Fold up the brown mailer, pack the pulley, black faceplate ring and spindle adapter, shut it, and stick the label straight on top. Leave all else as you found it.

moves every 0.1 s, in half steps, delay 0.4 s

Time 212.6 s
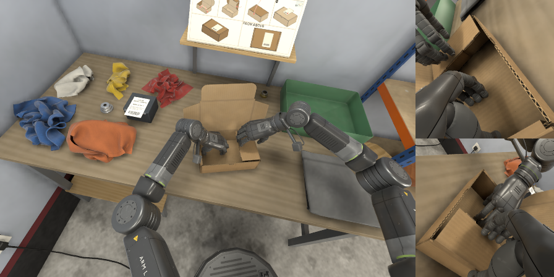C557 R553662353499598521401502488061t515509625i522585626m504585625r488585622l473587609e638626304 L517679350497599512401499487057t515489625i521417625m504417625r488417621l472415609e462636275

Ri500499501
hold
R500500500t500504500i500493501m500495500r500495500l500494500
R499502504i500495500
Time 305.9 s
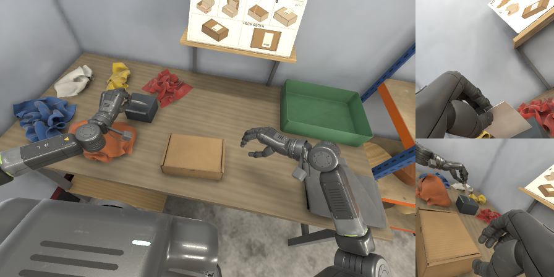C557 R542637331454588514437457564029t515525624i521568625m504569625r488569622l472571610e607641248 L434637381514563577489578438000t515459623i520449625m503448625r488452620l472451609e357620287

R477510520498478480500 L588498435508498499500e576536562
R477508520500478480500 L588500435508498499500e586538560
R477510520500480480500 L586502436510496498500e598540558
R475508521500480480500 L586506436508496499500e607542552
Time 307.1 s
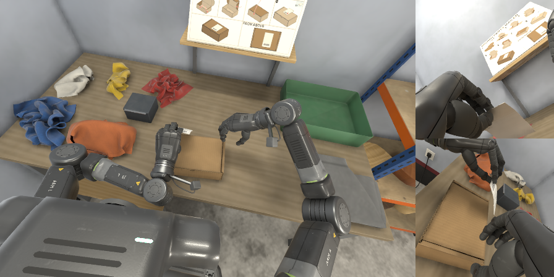C557 R530644344491600500404491527039t515520624i521574625m504574625r488574622l473576609e589632279 L486637345509548587495587452000t515460623i522450625m503447625r488452620l472451609e405643315

hold
hold
hold
hold
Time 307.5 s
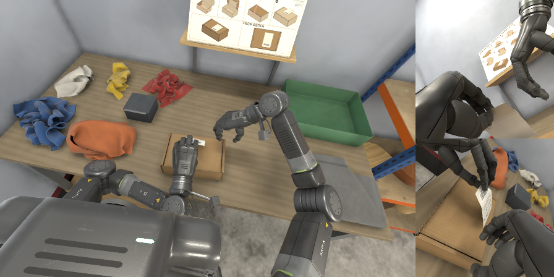C557 R528646347500600500402500518039t515520624i521574625m504574625r488574622l473576609e584629284 L497640337508545589496589455000t515460623i522450625m503447625r488452620l472451609e420657310

L498498500
hold
hold
L498498498
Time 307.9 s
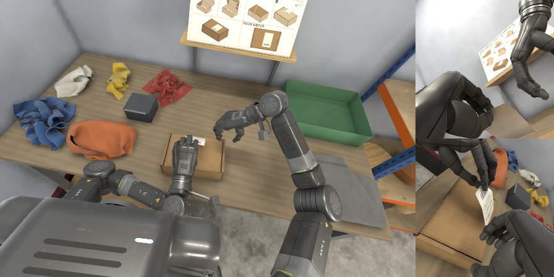C557 R528646347500600500402500518039t515520624i521574625m504574625r488574622l473576609e584629284 L497640337508545589496589455000t515460623i522450625m503447625r488452620l472451609e419657310

hold
L498500498
L500510502501492492500e511524484
L501520504500484488500e523544469
L500518502500486488500
hold
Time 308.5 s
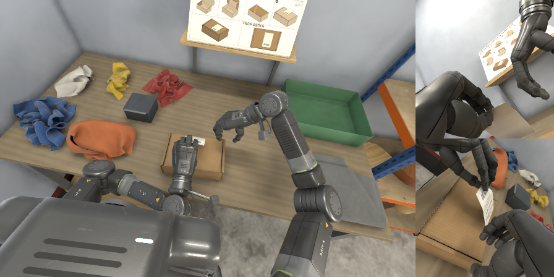C557 R528646347500600500402500518039t515520624i521574625m504574625r488574622l473576609e584630284 L497640337508545589496589455000t515460623i522450625m503447625r488452620l472451609e419657310

L498500498
hold
hold
R474498503 L500508498
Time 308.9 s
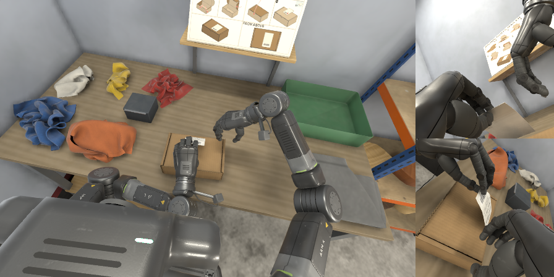C557 R528646347500600500402500518039t515520624i521574625m504574625r488574622l473576609e584630284 L497642338505545589503589455000t515460623i522450625m503447625r488452620l472451609e422663306

R450500507 L499520496e495520483
R434500508 L496526491e493530475
R436500507 L495524485e495532472
R438500507502498500500 L496520480e497528474
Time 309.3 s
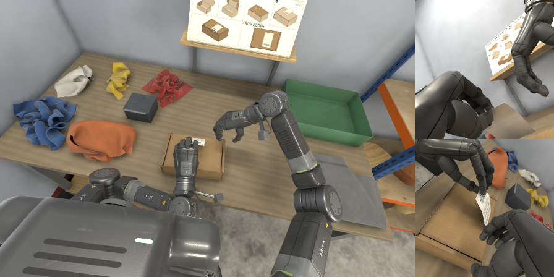C557 R528646347500600500402500518039t515520624i521574625m504574625r488574622l473576609e584630284 L497643338504545589505589455000t515460623i522450625m503447625r488452620l472451609e422663306

R438500507 L498520480e497526472
R438504507 L497522482t502490497i498511495m501504498e495524472
R438506507 L497524484e493524471
R442516506 L498526486e493524471
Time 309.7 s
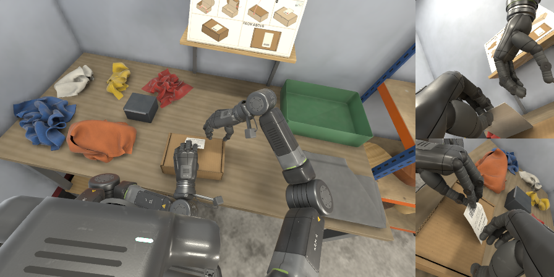C557 R517646348500600499402500518039t515520624i521574625m504574625r488574622l473576609e578630288 L496648336504545589505589455000t515460623i522450625m503447625r488452620l472451609e421668302

R448524503 L498526486e493522473
R467540498 L498526488e493522473
R485548497 L498524488e493520473
R497546496 L499514492e497512482
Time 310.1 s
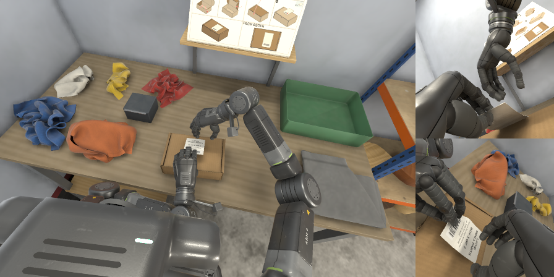C557 R506647350500600500402500517039t515520624i521574625m504574625r488574622l473576609e571629293 L496651333504545589505589455000t515460623i521450625m504448625r488452620l472451609e421673296

R500538498
R500530498
R500526498
R500516498
